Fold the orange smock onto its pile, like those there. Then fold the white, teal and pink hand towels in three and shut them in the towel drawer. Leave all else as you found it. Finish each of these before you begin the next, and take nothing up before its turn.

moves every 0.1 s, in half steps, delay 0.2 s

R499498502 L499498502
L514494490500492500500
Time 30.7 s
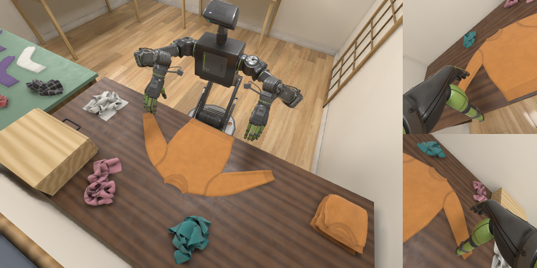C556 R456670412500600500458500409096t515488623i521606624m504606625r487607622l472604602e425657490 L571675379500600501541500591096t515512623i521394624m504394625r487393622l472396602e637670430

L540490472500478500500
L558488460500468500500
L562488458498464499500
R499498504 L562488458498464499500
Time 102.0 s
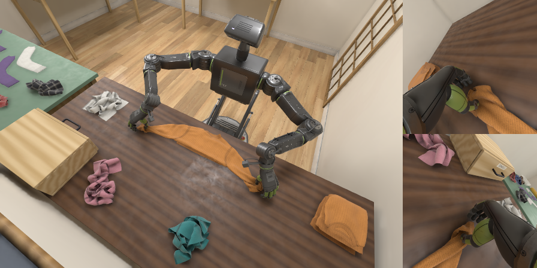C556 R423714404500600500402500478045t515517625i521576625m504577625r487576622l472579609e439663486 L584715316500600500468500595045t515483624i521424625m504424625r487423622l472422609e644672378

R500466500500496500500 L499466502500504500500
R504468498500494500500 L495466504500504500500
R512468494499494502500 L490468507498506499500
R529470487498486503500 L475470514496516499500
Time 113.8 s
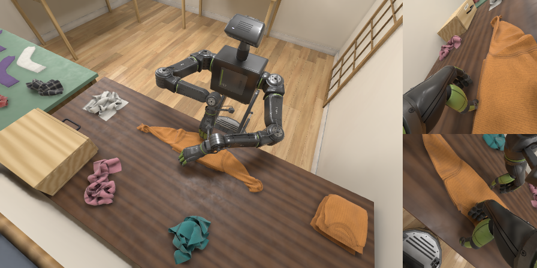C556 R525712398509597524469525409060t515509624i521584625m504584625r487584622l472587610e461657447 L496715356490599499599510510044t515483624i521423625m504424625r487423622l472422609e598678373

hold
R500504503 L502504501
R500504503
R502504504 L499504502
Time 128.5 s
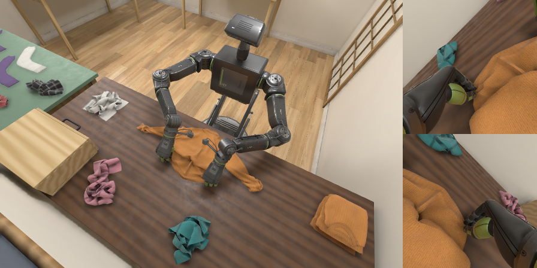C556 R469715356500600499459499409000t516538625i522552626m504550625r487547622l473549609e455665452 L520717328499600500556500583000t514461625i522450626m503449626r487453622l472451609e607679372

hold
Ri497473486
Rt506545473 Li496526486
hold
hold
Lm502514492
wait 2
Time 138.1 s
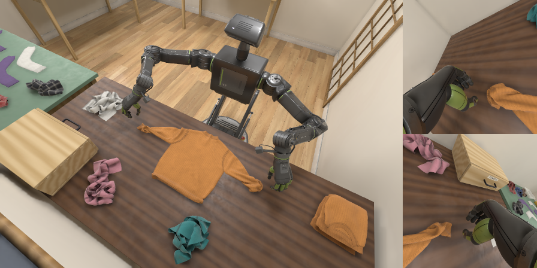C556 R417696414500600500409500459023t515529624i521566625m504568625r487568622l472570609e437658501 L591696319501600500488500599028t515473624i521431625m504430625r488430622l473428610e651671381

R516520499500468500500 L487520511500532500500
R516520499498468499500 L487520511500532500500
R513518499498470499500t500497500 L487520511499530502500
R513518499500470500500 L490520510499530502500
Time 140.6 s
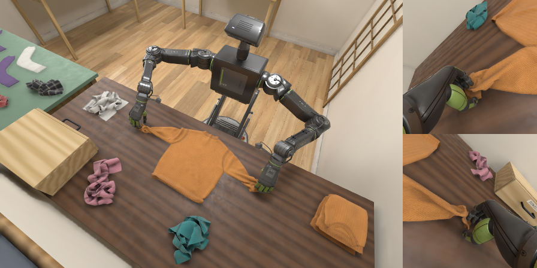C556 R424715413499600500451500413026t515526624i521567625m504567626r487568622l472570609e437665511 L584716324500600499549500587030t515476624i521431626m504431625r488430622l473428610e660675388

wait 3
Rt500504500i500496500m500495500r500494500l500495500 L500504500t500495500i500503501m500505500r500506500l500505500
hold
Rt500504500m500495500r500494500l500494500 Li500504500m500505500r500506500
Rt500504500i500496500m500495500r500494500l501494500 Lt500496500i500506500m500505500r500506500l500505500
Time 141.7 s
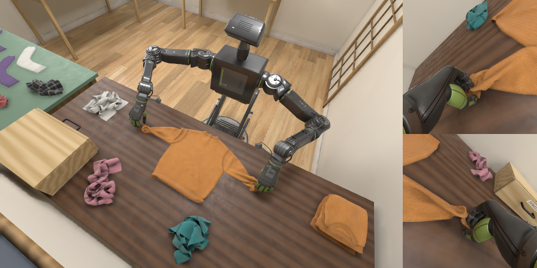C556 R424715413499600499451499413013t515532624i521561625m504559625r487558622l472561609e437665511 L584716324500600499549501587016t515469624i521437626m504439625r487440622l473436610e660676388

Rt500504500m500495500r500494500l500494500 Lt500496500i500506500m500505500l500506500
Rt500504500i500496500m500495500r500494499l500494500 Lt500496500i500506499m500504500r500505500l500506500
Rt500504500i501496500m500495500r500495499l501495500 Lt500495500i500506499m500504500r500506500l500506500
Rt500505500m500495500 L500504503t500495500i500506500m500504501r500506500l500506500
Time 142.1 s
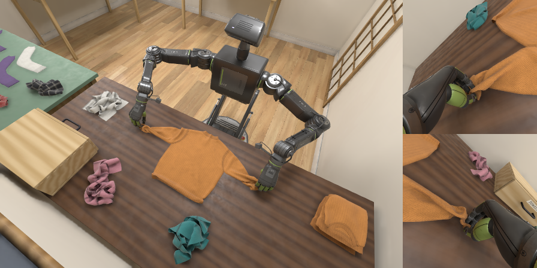C556 R424715413499600499451499413005t515536624i520557625m504554625r487552622l472554610e437665511 L584716324500600499548501587007t515466624i521443626m504444625r487446622l472443610e660676388

Rt500505500i500496500m500495500 Lt500494500i500505500m500504501
R502508504t500507499i500496500 L500506503t500493499i500507498m500505500
Rt500503499i500495500m500499499 Lt500493499m500506499
R500508503i500494499 Lt502479492i498512495m501506497
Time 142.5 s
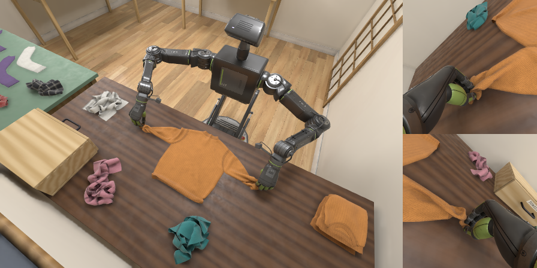C556 R424715413499600499451499413000t515537625i521554625m504550626r487547621l473549610e437665511 L584716324500600499548501587002t515464625i521447626m504447626r487452622l472450610e660676388

Rt500507498i500497499m500497499 L502506501t504464483i497520491m501509495
R500506503t502523492i499491496m501493497 Lt506453473i497526487m501512493
Rt504538483i498484492m501489495 Lm501512493
Rt506548473i497478488m502486493 Li497527486
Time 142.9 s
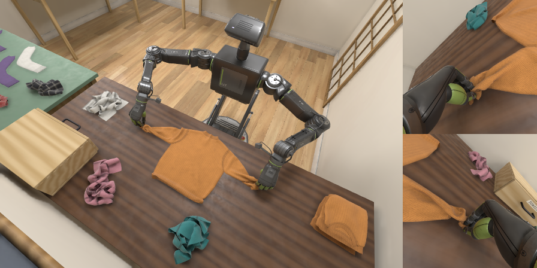C556 R424715413499600499451499413000t515536626i521550626m504549626r487547621l473549610e437665511 L584716324500600499549501587000t515462625i521448626m504450625r487453622l472450610e660676388

hold
Ri497475487m502492495
hold
hold
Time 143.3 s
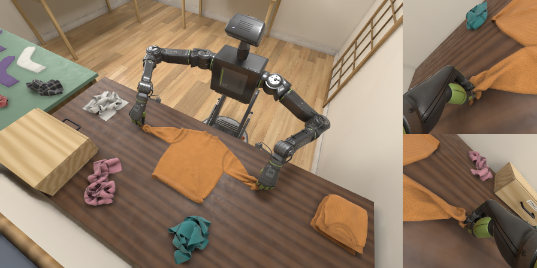C556 R424715413499600500451499413000t514543624i522553626m504542623r487547621l473549610e437665511 L584716324500600499549501587000t515462625i521448626m505450625r487453622l472450610e660676388

hold
hold
R502506501
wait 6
R500496500 L501498498
R497488500 L502488497
R496480499 L502482497502502501500
R494474501 L504478498
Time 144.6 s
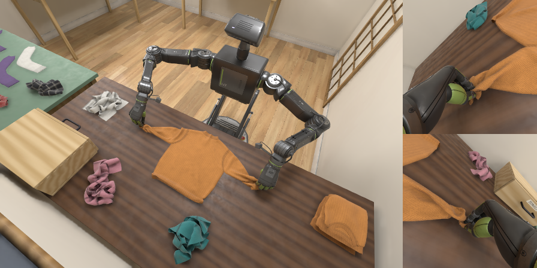C556 R424715413500600500451500413000t515543624i522554626m504543623r487547621l473549610e437665511 L584715324500600500549500587000t515461625i521448626m505450625r487453622l472450610e660675387

R493472500500500500500 L503476495
R491472499501500498500 L502474494500500500500
R489474495 L500474490
R483472493 L500472483
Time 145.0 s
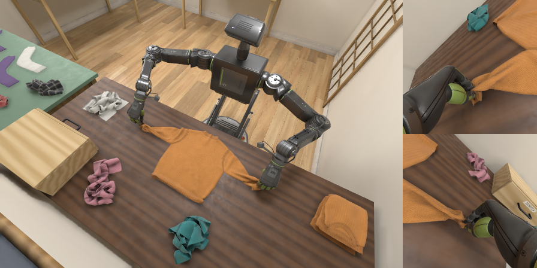C556 R422710413500600501451500413000t515543624i522554626m504543623r487547621l473549610e437664510 L585711323500600500549500587000t514461625i521448626m505450625r487453622l472450610e659674387

R483470490 L500470480
R481468489 L498468479
R481468489 L498468479
R478468489 L498468479
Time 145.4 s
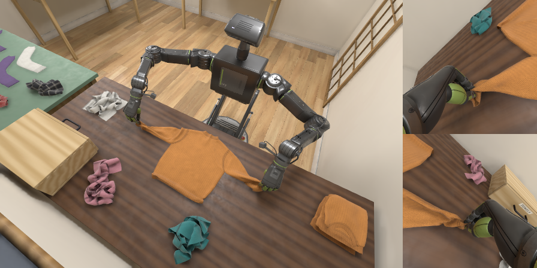C556 R419705411501600501451501413000t515543624i522554626m504543623r487547621l473549610e437663508 L585706319500600501549500587000t514461625i521448626m505450625r487453622l472450610e657674385

R480470490 L500470480
R483472490 L500472480
R489480495 L499482487
hold
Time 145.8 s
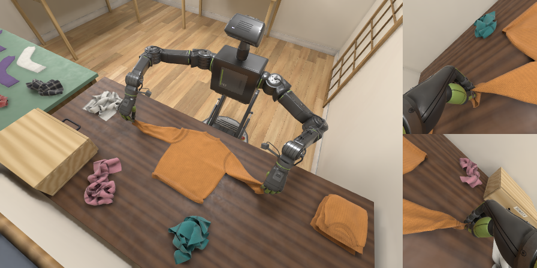C556 R414698408501600501451501413000t515543624i522554626m504543623r487547621l473549610e437661503 L584699314500600501549499587000t514461625i521448626m505450625r487453622l472450610e652672382

hold
R502498501
hold
hold
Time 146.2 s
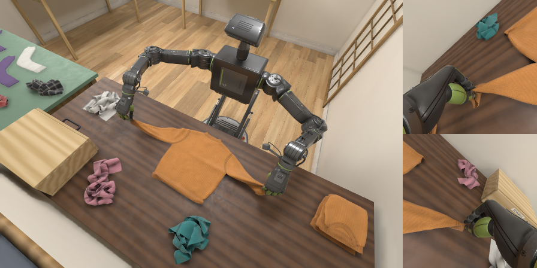C556 R413696408501600501451501413000t515543624i522554626m504543623r487547621l473549610e437660503 L584698313500600501549500587000t514461625i521448626m505450625r487453622l472450610e651672381

hold
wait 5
R493500510 L500500503
R487502518499500502500 L499500504
R486502520 L497500505
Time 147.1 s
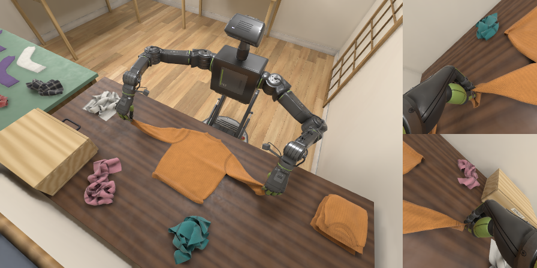C556 R413697408501600501451501413000t515543624i522554626m504543623r487547621l473549610e437660503 L584698313500600501549500587000t514461625i521448626m505450625r487453622l472450610e651672381

R489500519497500500500 L497500505
R490498515 L498500503
R494494508 L498500503500498500500
R503482492499498502500 L495500504
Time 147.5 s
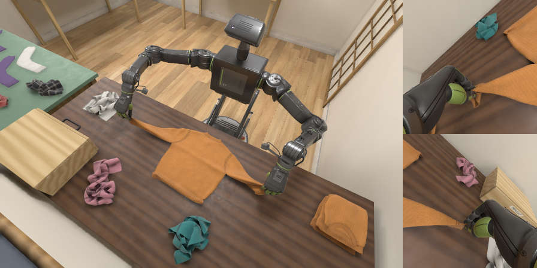C556 R410697411500600500451500413000t515543624i522554626m504543623r487547621l473549610e437661506 L583699313500600500549500587000t514461625i521448626m505450625r487453622l472450610e651672381

R512470479496496502500 L495500504
R520462468495496504500 L495498504
R524458463493496503500 L495498504
R524456460493494503500 L495496504
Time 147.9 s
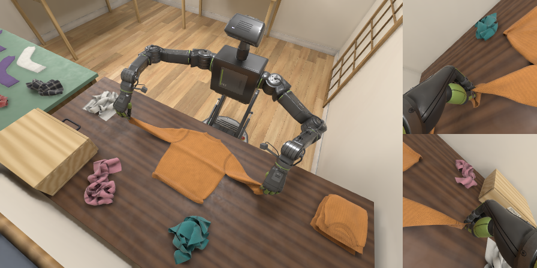C556 R410694410499600498453498412000t515543624i522554626m504543623r487547621l473549610e437660505 L582699314500600501548500587000t514461625i521448626m505450625r487453622l472450610e651672381

R524456460495494504500 L494496505
R525456461496496502500 L492498504
R524458463496496502500 L492498504
R525458461493496503500 L495498504
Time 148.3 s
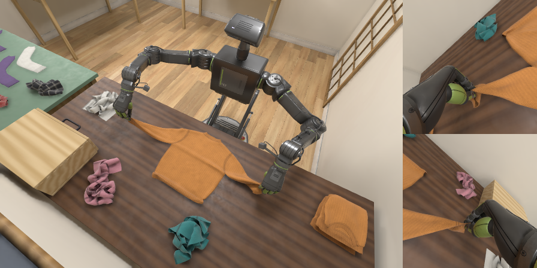C556 R416684400497600494456493410000t515543624i522554626m504543623r487547621l473549610e437657497 L580699315500600501548500587000t514461625i521448626m505450625r487453622l472450610e650672381

R527462463493496503500 L495496504
R532466462495496504500e508480469
R535470461496496502500 L498498503
R538476461494496501500
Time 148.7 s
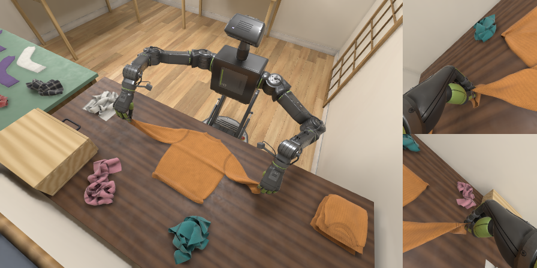C556 R420677392496599490459489409000t515543624i522554626m504543623r487547621l473549610e438655492 L579699315500600501548499587000t514461625i521448626m505450625r487453622l472450610e649673380

R540478462494496501500
R540478462496496502500
R540478462496496502500
R540478462494496501500
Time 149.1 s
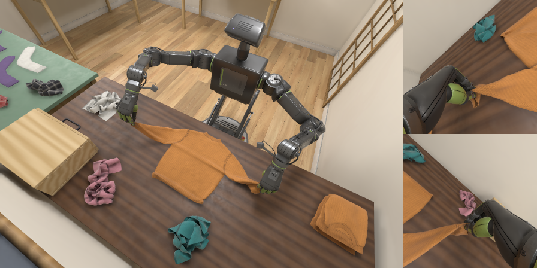C556 R428672383495599487462486409000t514544624i522554626m504543623r487547621l473549610e440652485 L579699315500600501548500587000t514461625i521448626m505450625r487453622l472450610e649673380

R538476464494496501500
R538476464495496504500
R540478462495496504500
R540482462494496501500
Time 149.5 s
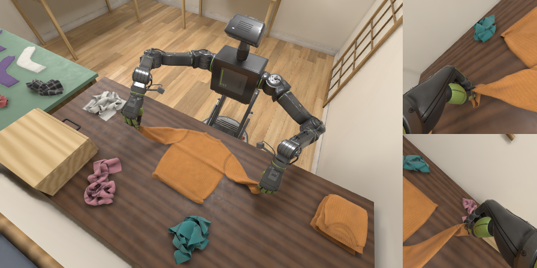C556 R437667374494599484465483408000t514544624i522554626m504543623r487547621l473549610e443649477 L579699315500600501548500587000t514461625i521448626m505450625r487453622l472450610e649673380

R538486464494496501500
R540494465494496501500
R538502468496496502500
R524506480
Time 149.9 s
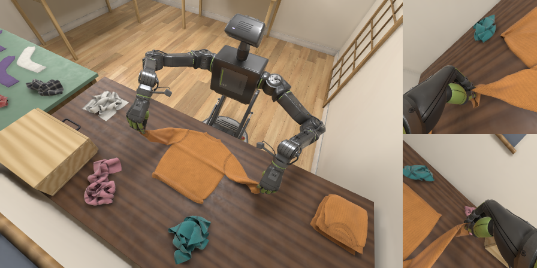C556 R446663364493598480468478408000t514544624i522554626m504543623r487547621l473549610e447647468 L579699315500600501548500587000t514461625i521448626m505450625r487453622l472450610e649673380

hold
R499498504498500499500
hold
hold
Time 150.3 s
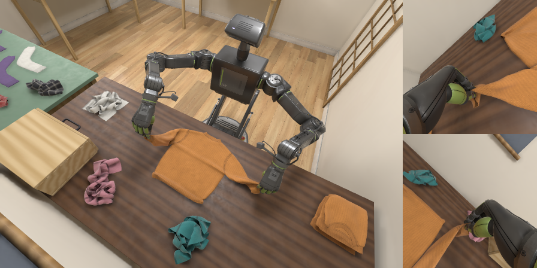C556 R451665360493597479470477407000t514544624i522554626m504543623r487547621l473549610e448647465 L579699315500600501548499587000t514461625i521448626m505450625r487453622l472450610e649673380

hold
R499498502
L499496502
hold
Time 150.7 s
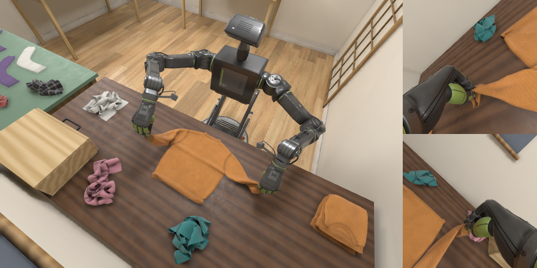C556 R451664361493597478470477407000t514544624i522554626m504543623r487547621l473549610e448647466 L579699315500600501548500587000t514461625i521448626m505450625r487453622l472450610e649673380

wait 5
R517504487497498500500
R533510472496496502500
R543516464496496502500
R543516464494496501500
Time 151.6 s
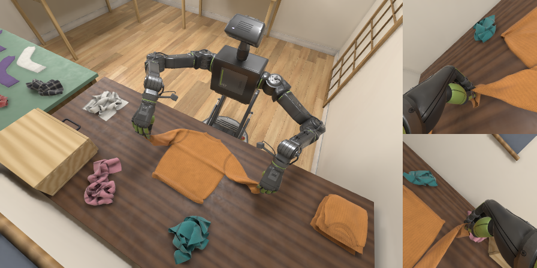C556 R453665358493597477471476407000t514544624i522554626m504543623r487547621l473549610e450648463 L579699315500600501548500587000t514461625i521448626m505450625r487453622l472450610e649673380

R542516466494496501500
R539514466494496501500 L499496504
R540514465494494501500
R542514466494494501500
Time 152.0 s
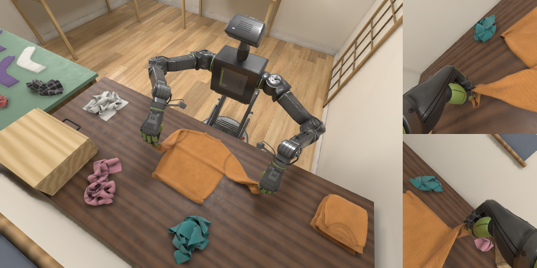C556 R461669351493596474474473407000t514544624i522554626m504543623r487547621l473549610e452649458 L579699315500600501548499587000t514461625i521448626m505450625r487453622l472450610e649673380

R540516467496496502500
R538520468494496501500
R535524471494496501500
R532528476
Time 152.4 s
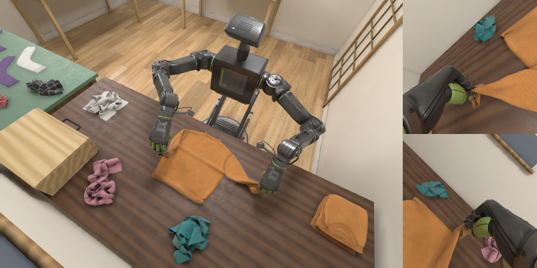C556 R470672343493595471477470407000t514544624i522554626m504543623r487547621l473549610e457651452 L579699315500600501548500587000t514461625i521448626m505450625r487453622l472450610e649673380

R532534479497496500500
R531536481496496499500
R530536479496498499500
R530536479497498500500
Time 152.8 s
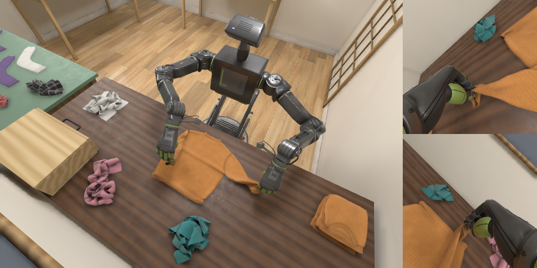C556 R478680336493594468481467408000t514544624i522554627m504543623r487547621l473549610e462655446 L579699315500600501548500587000t514461625i521448626m505450625r487453622l472450610e649673380

R530536479496496502500
R530536479
R528536481496498499500
R530536479496496499500
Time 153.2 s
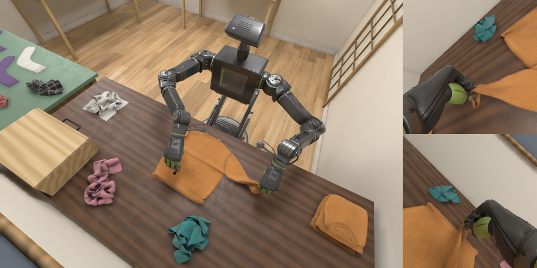C556 R485688331493594465483465408000t514544624i522554627m504543623r487547621l473549610e466659442 L579699315500600501548500587000t514461625i521448626m505450625r487453622l472450610e649673380

R528534481
R524534483497498500500
R519532487497498500500
R516530492
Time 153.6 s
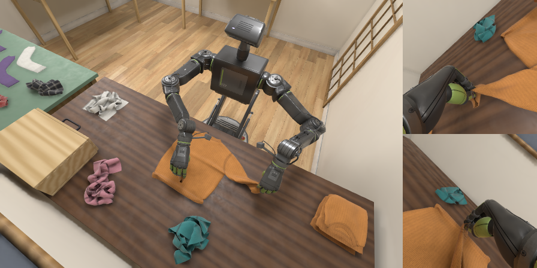C556 R490696326494593464484463408000t514544624i522554627m504543623r487547621l473549610e470663439 L579699315500600501548500587000t514461625i521448626m505450625r487453622l472450610e649673380

R513528492
R509526494
R511528495
R511528495
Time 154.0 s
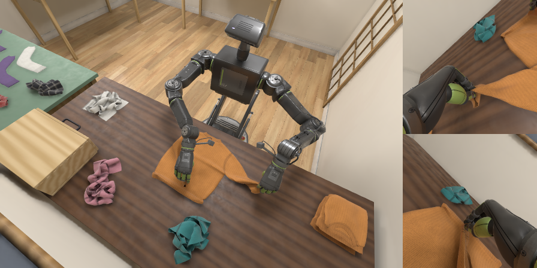C556 R494703323494593463485462409000t514544624i522554627m504543623r487547621l473549610e474667436 L579699315500600501548500587000t514461625i521448626m505450625r487453622l472450610e649673380

R510528497
R508526496
R504514498
hold
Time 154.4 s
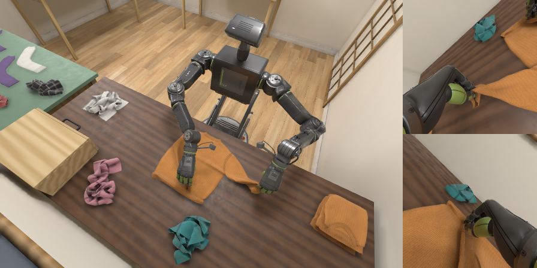C556 R497710322494593463485462409000t514544624i522554627m504543623r487547621l473549610e477670435 L579699315500600501548500587000t514461625i521448626m505450625r487453622l472450610e649673380

hold
hold
R502498501t506539476
R500500500503500500500t504527485i497483492m500500498r500506501l498505500
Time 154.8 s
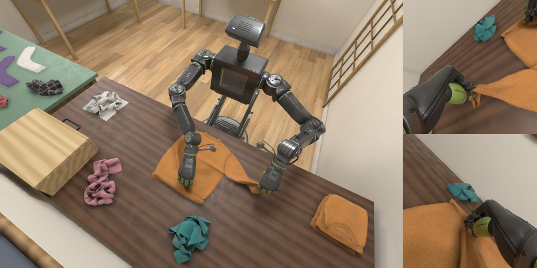C556 R497712321494593463485462409000t514544624i522554627m504543623r487547621l473549610e478671434 L579699315500600501548500587000t514461625i521448626m505450625r487453622l472450610e649673380

R501500498t502502496i499501497m499514501r499515501l497513501
R500498500503500500500t501483501i500511499m499525504r499518501l500518500
R502498501503500500500t501479502i503513499m500520503r501513500l500514500
R500498500503500500500t501476502i502513499m501520501r501509500
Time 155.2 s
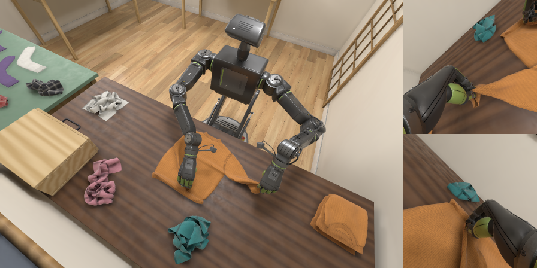C556 R497712320494593464485464408000t514545622i519558626m504548623r487556622l471557610e479671433 L579699315500600501548500587000t514461625i521448626m505450625r487453622l472450610e649673380

Rt500489501i501507500m501507499r501505499l501505499
Rt500498500i500501500m500502499
Rt500502500i500498500r500502500
Rt500503500m500498500
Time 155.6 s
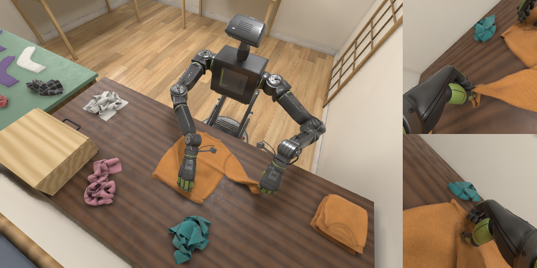C556 R498712320495594466485466407032t515523624i521570625m504570625r488568621l472569609e480671433 L579699315500600501548500587000t514461625i521448626m505450625r487453622l472450610e649673380

Ri500499500l500501500
Rt500501500
R500496503
R498484503 L499496502
R498472503 L496492502
R498464503 L494492501498500499500
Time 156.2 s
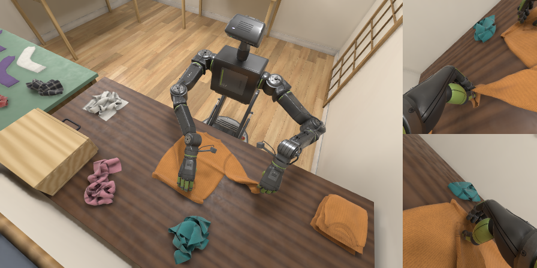C556 R498711320495594466485466407028t515526624i521568625m504568625r488569622l472571609e480670433 L579699315500600501548499587000t514461625i521448626m505450625r487453622l472450610e649673380

R497466505 L494492501
R493466507 L493490503
R488466513502502501500 L489486502499502502500
R475466524503506500500 L480478503497502500500
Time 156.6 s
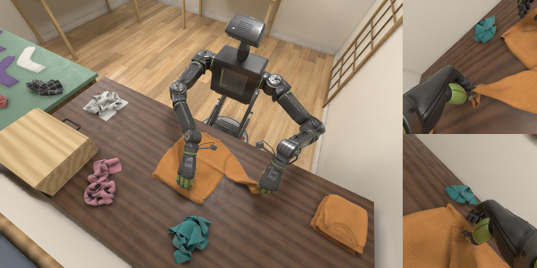C556 R497705320495594466485466407028t515526624i521568625m504568625r488569622l472571609e479668433 L578698315500600500548500587000t514461625i521448626m505450625r487453622l472450610e648672380

R461468534504510498500 L471472506497502500500
R451468541507512497500 L463468508496504502500
R447468546507512497500 L461466506496504502500
R448468549506510499500 L462464505496504502500
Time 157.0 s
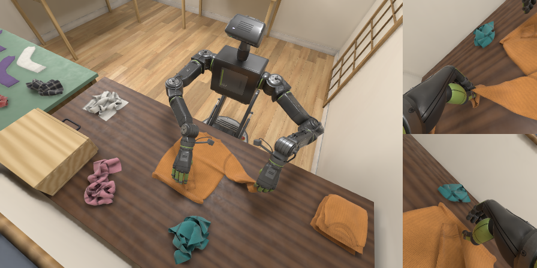C556 R489698327493595469479469407028t515526624i521568625m504568625r488569622l472571609e472662437 L572693315499600498550502586000t514461625i521448626m505450625r487453622l472450610e644671378

R446470548506510499500 L462464505e474480489
R446470548506512499500 L461466506496504502500e469484488
R447474550507512497500 L459468510496504502500e467490488
R446478552507510497500 L455472512496504502500e468488490
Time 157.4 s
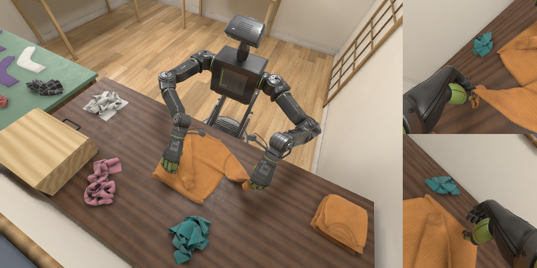C556 R478692337492596474471473408028t515526624i521568625m504568625r488569622l472571609e463658445 L563686316498600496553505585000t514461625i521448626m505450625r487453622l472450610e638668375

R446490555508506499500 L452478512496506502500
R446492555508504499500 L451480514
R445492556508506496500 L450482516498506503500
R445496559508506496500 L447484516496506502500
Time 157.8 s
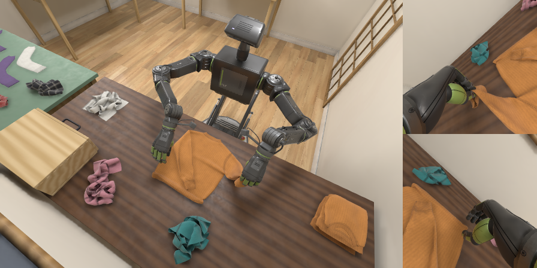C556 R466689348492598479465478409028t515526624i521568625m504568625r488569622l472571609e455656454 L553681318496600494555507583000t515461625i521448626m505450625r487453622l472450610e631666373

R446496558508506496500 L447484516496506502500
R449494554508506496500 L448486517496506502500
R454494551508506499500 L450490516496506502500
R465496542506504499500 L450498516498506503500
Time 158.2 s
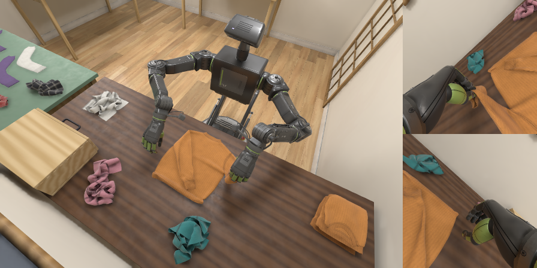C556 R454688360494599485461484410028t515526624i521568625m504568625r488569622l472571609e448656464 L542678321494599492559510580000t515461625i521448626m505450625r487453622l472450610e623665371

R475498531504500498500 L451506517498506503500
R481498526504500498500 L451514517496508502500
R485498524 L451518517495508504500
R486496522503500500500 L451520517497506505500
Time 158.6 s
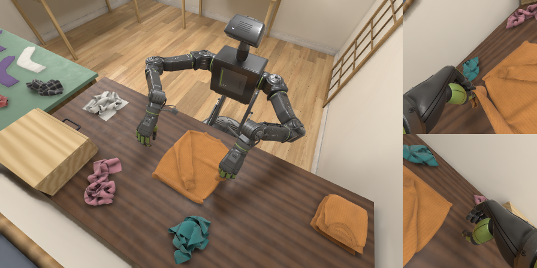C556 R448688368495599489459488410028t515526624i521568625m504568625r488569622l472571609e445655470 L530679324492599490563513577000t515461625i521448626m505450625r487453622l472450610e616666371

R488496521504500498500 L451518517497506505500
R488496521504500498500 L452518515496508502500
R490498517 L455522515496508502500e470506501
R493498513503500500500 L458528514498506503500
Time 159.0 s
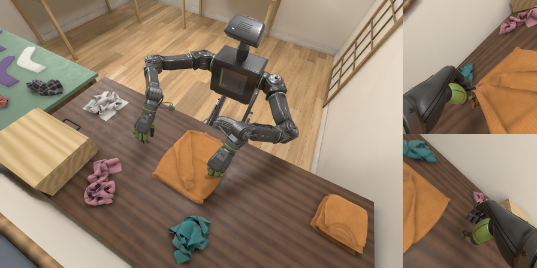C556 R445688372496600491459490409028t515526624i521568625m504568625r488569622l472571609e443655473 L521683326489599488566516573000t515461625i521448626m505450625r487453622l472450610e611668371

R497498508 L463530513498504503500
L466534513498504503500
L469534512498504503500
L469534512499504502500
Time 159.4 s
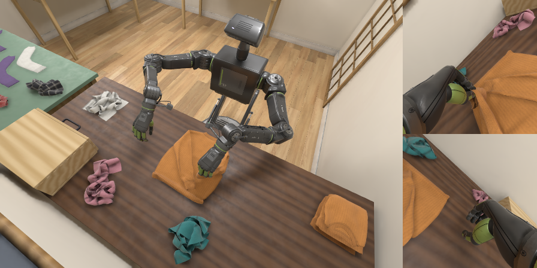C556 R444688374497600493459492409028t515526624i521568625m504568625r488569622l472571609e442655475 L510691329487598486569519570000t514461625i521448626m505450625r487453622l472450610e605672371

L469534512499504502500
L471534513499506502500
L475532511498506503500
L481532509
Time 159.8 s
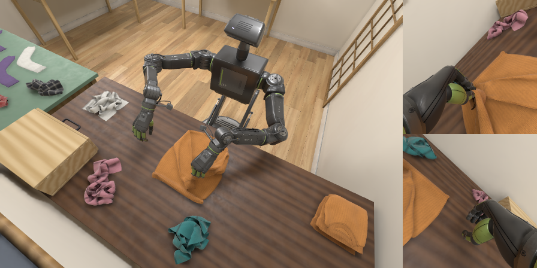C556 R444688374496600493459492409028t515526624i521568625m504568625r488569622l472571609e443655475 L504698331486598486571520568000t515461625i521448626m505450625r487453622l472450610e601675372

L487530505
L489528505
L492526504
L494526505
